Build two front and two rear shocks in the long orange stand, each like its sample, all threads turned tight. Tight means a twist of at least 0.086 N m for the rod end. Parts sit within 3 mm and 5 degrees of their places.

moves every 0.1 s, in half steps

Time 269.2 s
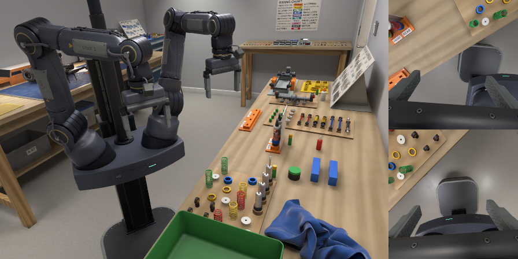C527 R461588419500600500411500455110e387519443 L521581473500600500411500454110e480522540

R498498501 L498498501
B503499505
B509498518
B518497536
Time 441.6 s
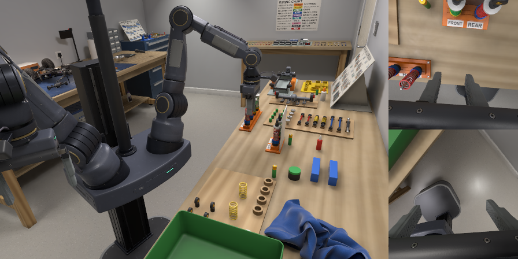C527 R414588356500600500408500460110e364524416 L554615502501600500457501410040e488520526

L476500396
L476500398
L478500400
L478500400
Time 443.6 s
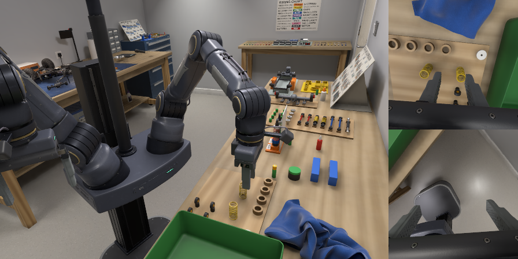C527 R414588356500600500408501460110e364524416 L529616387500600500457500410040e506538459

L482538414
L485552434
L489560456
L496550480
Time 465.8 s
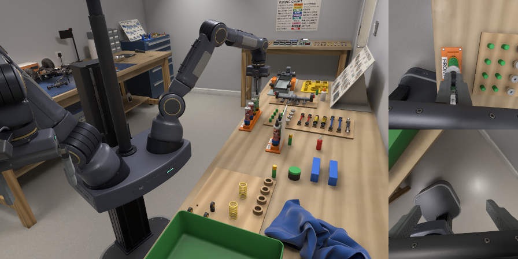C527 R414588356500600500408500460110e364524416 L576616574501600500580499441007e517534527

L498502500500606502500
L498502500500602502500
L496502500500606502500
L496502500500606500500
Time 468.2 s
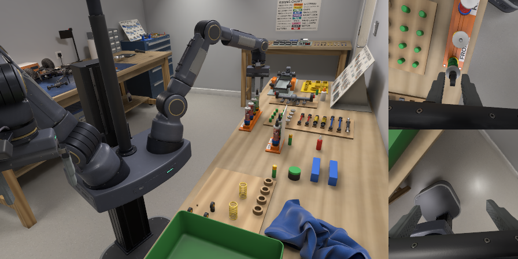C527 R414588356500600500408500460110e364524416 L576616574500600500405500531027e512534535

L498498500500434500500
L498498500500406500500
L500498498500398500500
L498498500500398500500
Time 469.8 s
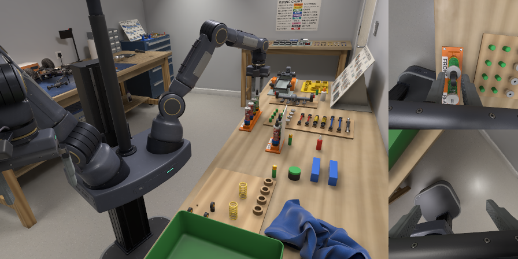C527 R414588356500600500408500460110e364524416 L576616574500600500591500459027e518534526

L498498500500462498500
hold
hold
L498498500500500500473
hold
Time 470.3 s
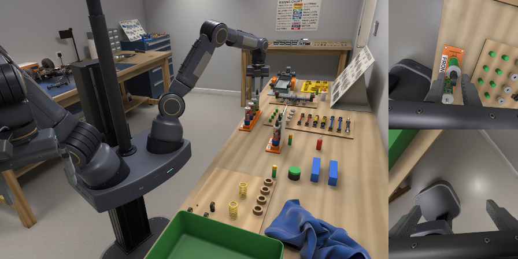C527 R414588356500600500408500460110e364524416 L576616574500600500595500468027e518534526

hold
hold
hold
hold
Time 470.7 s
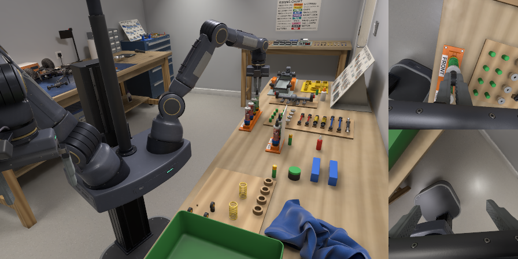C527 R414588356500600500408500460110e364524416 L576616574500600500595500468007e518534526

hold
hold
L498500500500524500500
L498500500500566500500
L498500500500594500500
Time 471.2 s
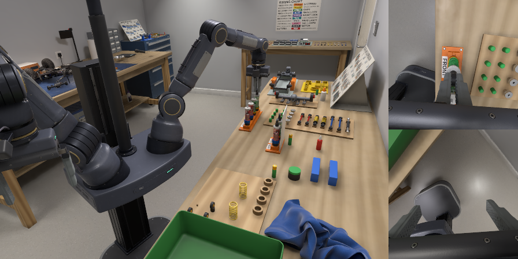C527 R414588356500600500408500460110e364524416 L576616574500600500584500446007e518534527

L498500500500600500500
L498500500500602500500
L498500500500602500500
L498500500500602500500
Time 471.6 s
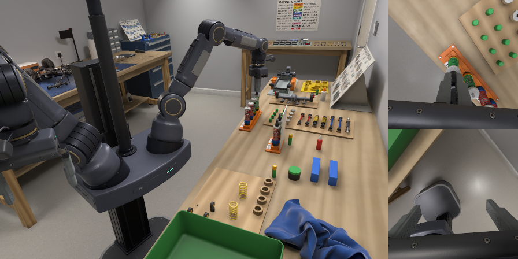C527 R414588356500600500408500460110e364524416 L576616574500600500523500403007e516534529

L498500500500604500500
L498500500500604502500
L498500500500604502500
L498500500500602500500
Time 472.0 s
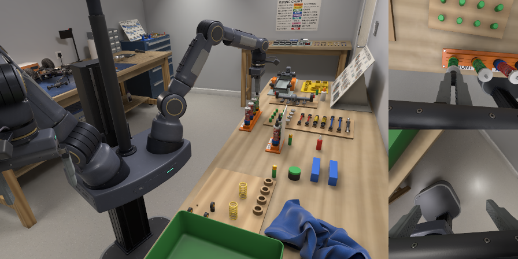C527 R414588356500600500408500460110e364524416 L576616574500600500447500415007e514534531

L498500500500602500500
L498500500500602500500
L498500500500602500500
L498500500500602500500
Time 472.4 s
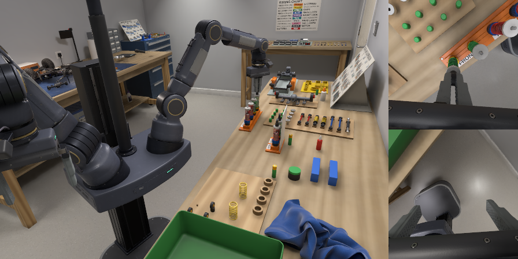C527 R414588356500600500408500460110e364524416 L576616574500600500403500477007e513534533

L498500500500604500500
L498500500500580500500
L498500500500538500500
hold
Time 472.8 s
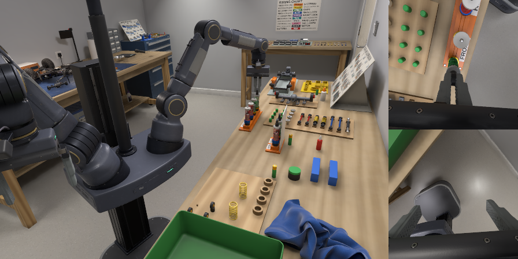C527 R414588356500600500408500460110e364524416 L576616574500600500405500533007e512534535

hold
L498500500500498500520
hold
hold
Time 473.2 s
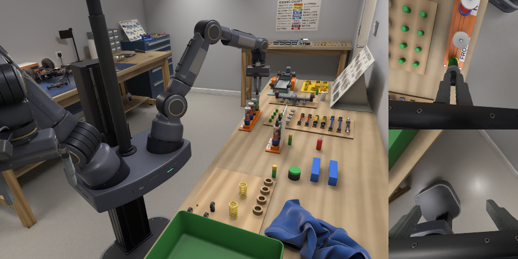C527 R414588356500600500408500460110e364524416 L576616574500600500405500532015e512534535

hold
L498498502500494500500
L498498502500456500500
L498498500500418500500
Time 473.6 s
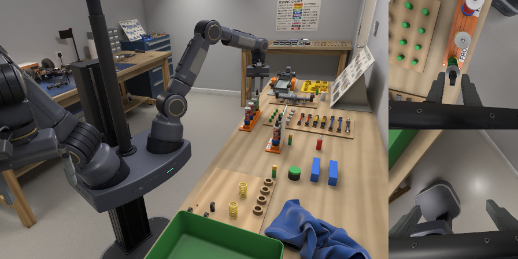C527 R414588356500600500408500460110e364524416 L576616574500600500402500519027e512534534

L498498498500400500500
L498498500500398500500
L498498500500396500500
L500498500500396500500
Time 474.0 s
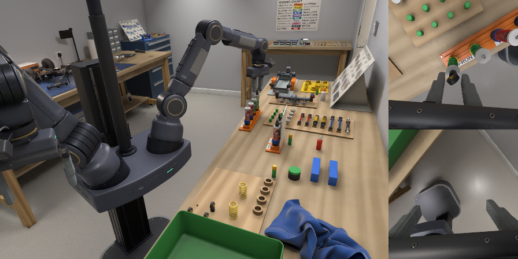C527 R414588356500600500408500460110e364524416 L576616574500600500417500445027e514534532

L498498500500398500500
L498498500500396500500
L498498500500398500500
L498500500500398500500
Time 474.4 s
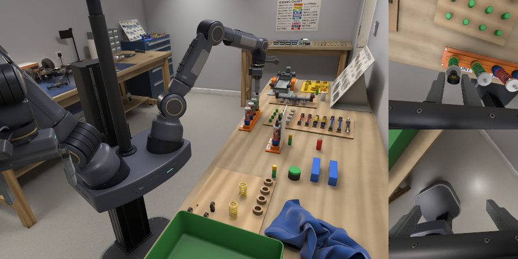C527 R414588356500600500408500460110e364524416 L576616574500600500479500402027e515534530

L498500500500396500500
L498498500500398500500
L498498500500396500500
L498498500500396500500
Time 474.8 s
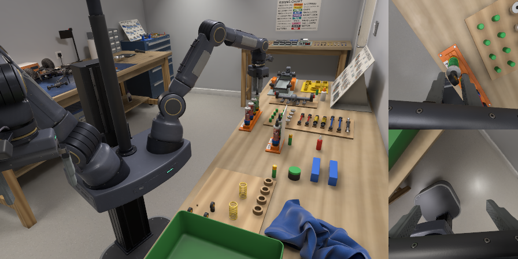C527 R414588356500600500408500460110e364524416 L576616574500600500555500417027e517534528

L498498500500398500500
L498498500500406500500
L500500500500438500500
hold
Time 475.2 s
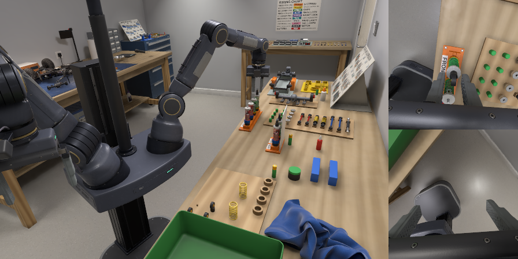C527 R414588356500600500408500460110e364524416 L576616574500600500594500467027e519535526

hold
L496498500500500500473
hold
L498498500
hold
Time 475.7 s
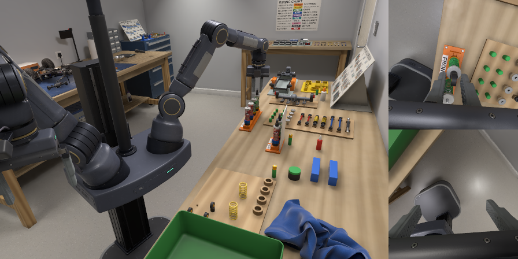C527 R414588356500600500408500460110e364524416 L576616574499600500595501468017e519534526

hold
hold
L498498500500508500500
L498498500500544500500
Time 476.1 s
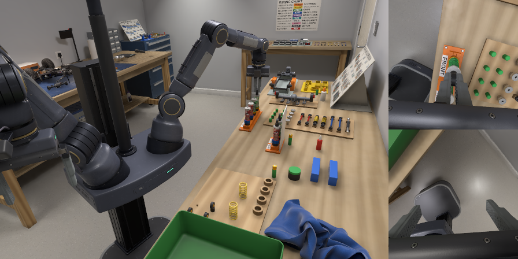C527 R414588356500600500408500460110e364524416 L576616574499600500594501465007e519534526

L498498500500582500500
L498498500500598500500
L498498500500602500500
L498498500500602500500
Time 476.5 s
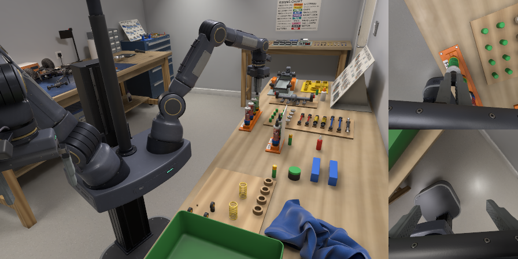C527 R414588356500600500408500460110e364524416 L576616574500600501550501413007e517534528

L498498500500602500500
L498498500500604500500
L498498500500604500500
L498498500500604500500
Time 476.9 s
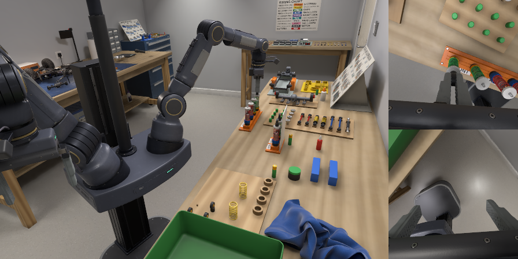C527 R414588356500600500408500460110e364524416 L576616574500600501474501404007e515533530

L498498500500602500500
L498498500500604502500
L498498500500600502500
L496498500500602500500
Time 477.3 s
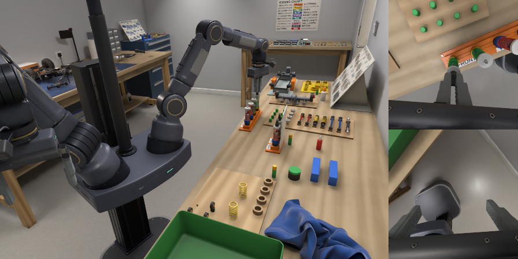C527 R414588356500600500408500460110e364524416 L576616574500600500413500450007e514534532

L496498500500602500500
L496498500500604500500
L498498500500596500500
L498498500500560500500
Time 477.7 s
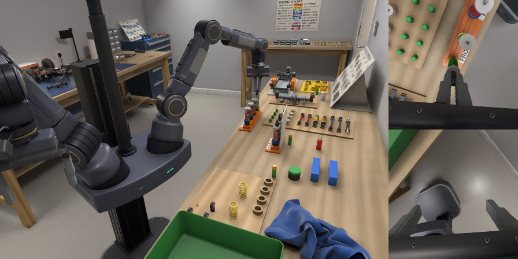C527 R414588356500600500408500460110e364524416 L576616574501600500403501523007e512533534

hold
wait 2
L498498500500500500520
hold
hold
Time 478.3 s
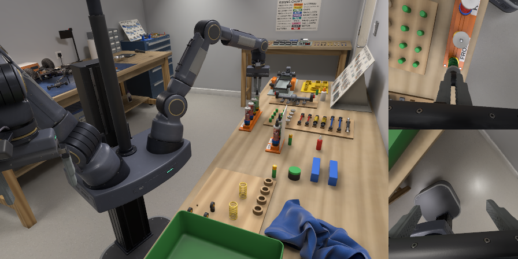C527 R414588356500600500408500460110e364524416 L576616574501600500405501532007e512534535

hold
hold
hold
L498498500500476500500
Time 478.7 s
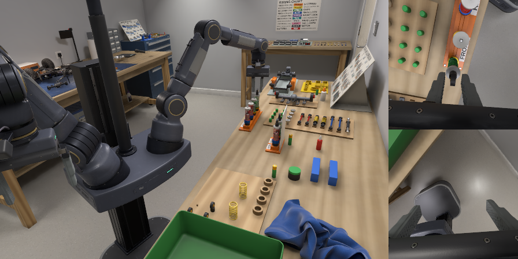C527 R414588356500600500408500460110e364524416 L576616574500600500405501532027e512534535

L498498500500434500500
L498498500500408500500
L498500500500398500500
L498500500500398500500
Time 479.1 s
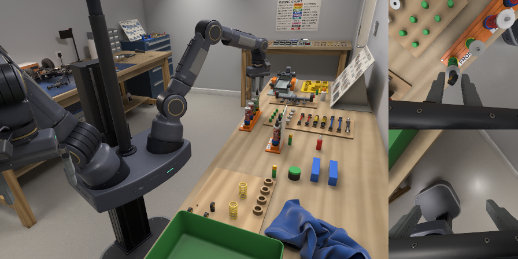C527 R414588356500600500408500460110e364524416 L576616574500600500404500471027e513533533

L498498500500398500500
L498498500500398500500
L498498500500396500500
L500498500500396500500
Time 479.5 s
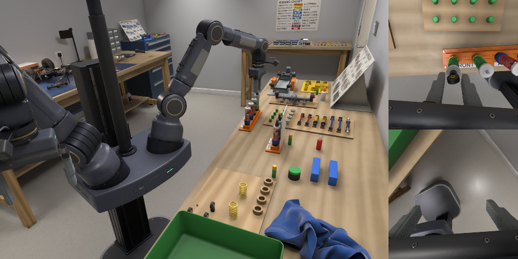C527 R414588356500600500408500460110e364524416 L576616574500600500452500412027e515534531

L500498500500396500500
L498498500500396500500
L498498500500400500500
L498498500500396500500
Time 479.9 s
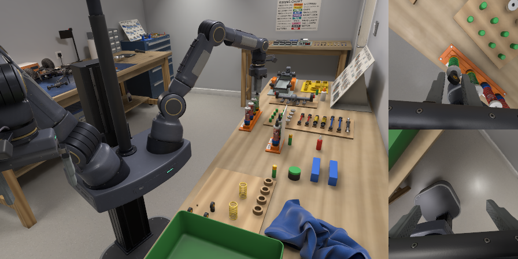C527 R414588356500600500408500460110e364524416 L576616574500600500528501404027e516534529

L498498500500396500500
L498498500500396500500
L498498500500396500500
L498498500502422500500
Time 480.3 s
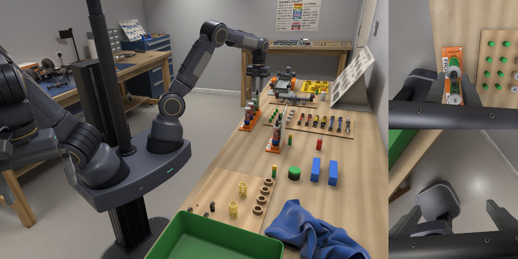C527 R414588356500600500408500460110e364524416 L576616574499600500588501452027e518534526

L498498500502462500500
L498498500500490500500
hold
L498500500500502500473
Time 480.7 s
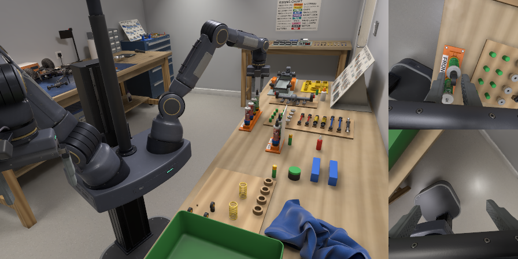C527 R414588356500600500408500460110e364524416 L576616574499600500595501469027e519535526

hold
hold
hold
hold
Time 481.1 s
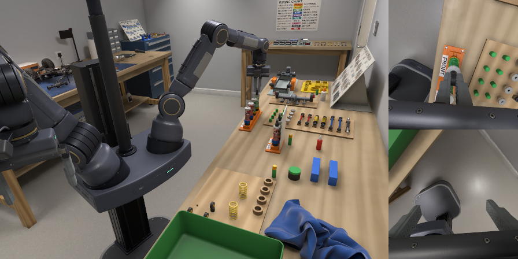C527 R414588356500600500408500460110e364524416 L576616574499600501595501468007e519535526

hold
L498498500500522500500
L498498500500564500500
L498498502498594500500
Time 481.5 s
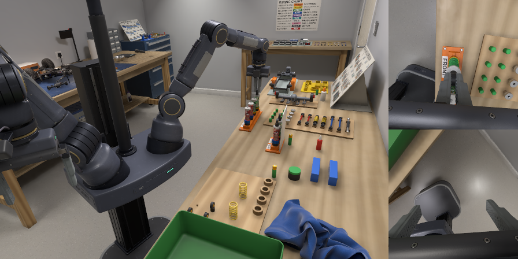C527 R414588356500600500408500460110e364524416 L576616574499600501585501448007e518534526

L498498500498604500500
L496498500500602500500
L496498500500602500500
L498498500500604500500
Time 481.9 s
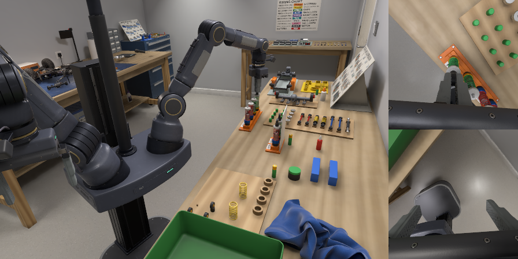C527 R414588356500600500408500460110e364524416 L576616574500600501523501403007e516534529

L498498500500604502500
L498498500500602502500
L496498500500604500500
L496498500500602500500
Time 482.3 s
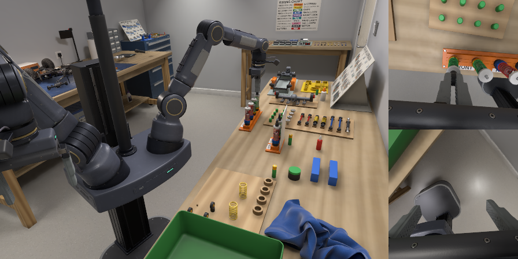C527 R414588356500600500408500460110e364524416 L576616574500600501447501415007e514533531

L498498500500602502500
L498498500500604502500
L496498500500602500500
L496498500500604500500
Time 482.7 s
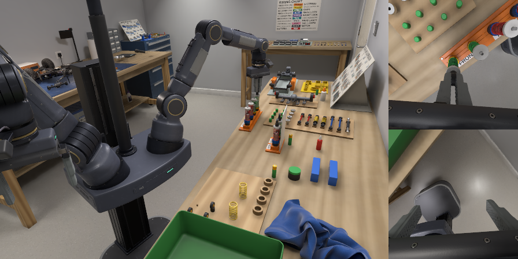C527 R414588356500600500408500460110e364524416 L576616574501600500403501476007e513533533

L498498500500606500500
L498498500500580502500
L498498500500540500500
hold
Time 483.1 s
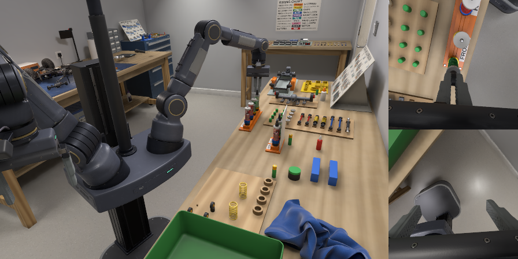C527 R414588356500600500408500460110e364524416 L576616574500600500405500532007e512534535

hold
hold
L498498500500500500520
hold
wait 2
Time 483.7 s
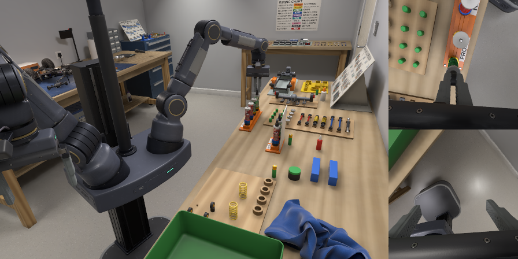C527 R414588356500600500408500460110e364524416 L576616574500600500405501533015e512534535

hold
hold
L498500500500476500500
L498500500500434500500
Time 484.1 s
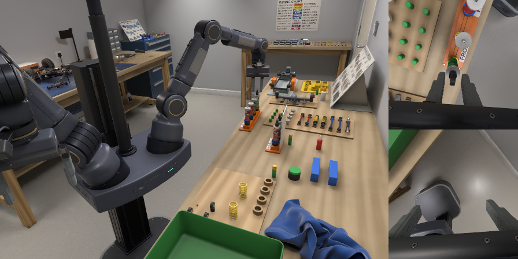C527 R414588356500600500408500460110e364524416 L576616574500600500402500519027e512534534

L498498500500406500500
L498498500500398500500
L498498500500398500500
L498498500500396500500
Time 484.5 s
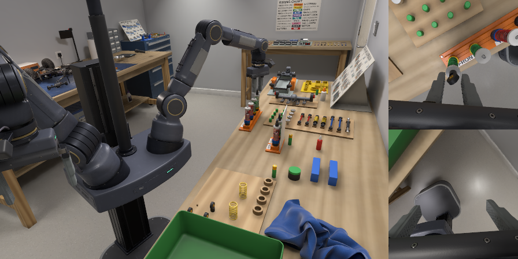C527 R414588356500600500408500460110e364524416 L576616574500600500417500445027e513533532

L498498500500396500500
L498500500500398500500
L498500500500398500500
L498498500500396500500
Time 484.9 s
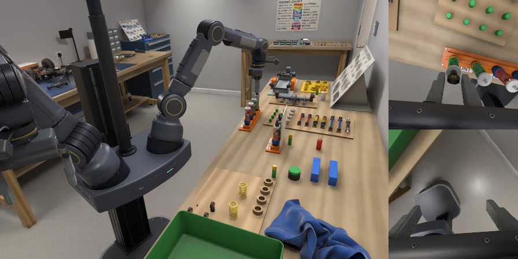C527 R414588356500600500408500460110e364524416 L576616574500600500480500402027e515534530

L500498500500398500500
L498498500500396500500
L498498500500396500500
L498498498500396500500
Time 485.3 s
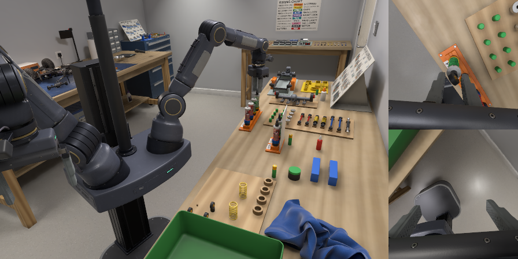C527 R414588356500600500408500460110e364524416 L576616574499600500555501417027e517534528

L498500500500396500500
L498500500500398500500
L498498500500420500500
L498498500500462500500
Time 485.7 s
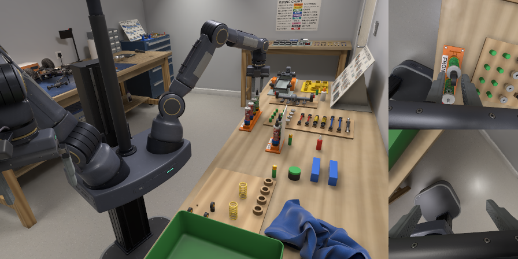C527 R414588356500600500408500460110e364524416 L576616574499600500594501467027e519535526

hold
hold
L498498500500502500473
hold
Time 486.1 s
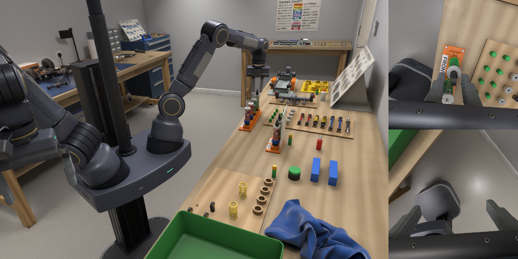C527 R414588356500600500408500460110e364524416 L576616574499600500595501468025e519535526

hold
hold
hold
hold
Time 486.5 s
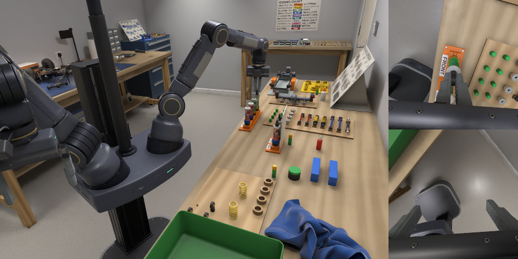C527 R414588356500600500408500460110e364524416 L576616574499600500595501468007e519535526

L498498500500524500500
L498498502500564500500
L498498502500592500500
L498498500500602500500
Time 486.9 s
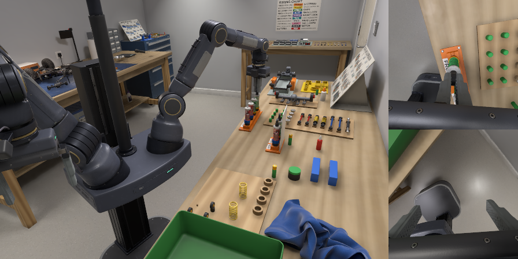C527 R414588356500600500408500460110e364524416 L576616574499600500567501425007e518534527

L498498500500602500500
L498498500500604500500
L498498500500604500500
L498498500500604500500
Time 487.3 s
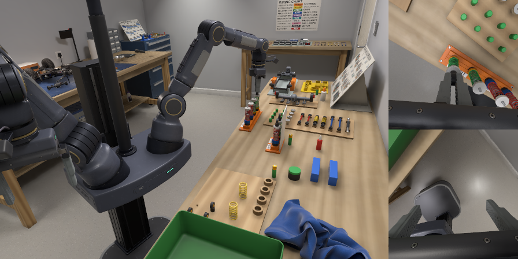C527 R414588356500600500408500460110e364524416 L576616574500600501494501400007e516534529

L498498500500602500500
L498498500500602500500
L498498500500604500500
L498498500500604500500
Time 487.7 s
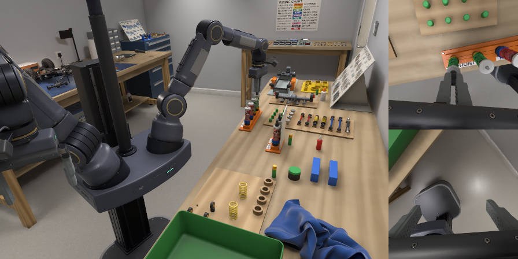C527 R414588356500600500408500460110e364524416 L576616574500600501425501434007e514533532

L498498500500604502500
L498498500500604502500
L496498500500602500500
L496498500500604500500
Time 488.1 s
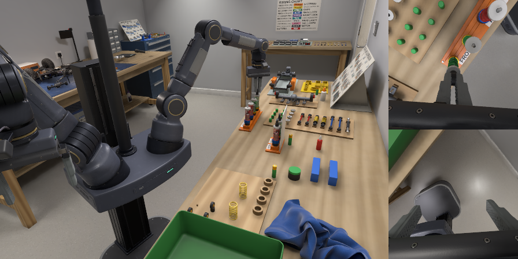C527 R414588356500600500408500460110e364524416 L576616574501600500400501506007e513533534

L498498500500578500500
L498498500500538502500
hold
L496498500500502500500
